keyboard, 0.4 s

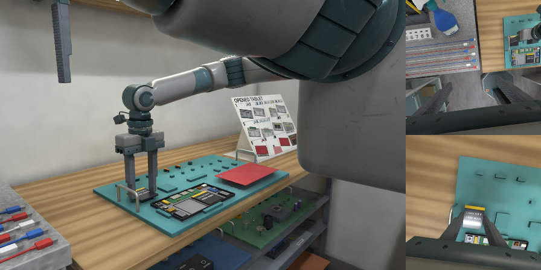R -169 309 741, -1 100 0, 68 0 73, 57. L -270 -4 411, 0 100 0, 66 0 75, 128. Base. Camera 345, 0 20 98, 100 0 0

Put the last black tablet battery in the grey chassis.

R> d58 r12 s23 x3
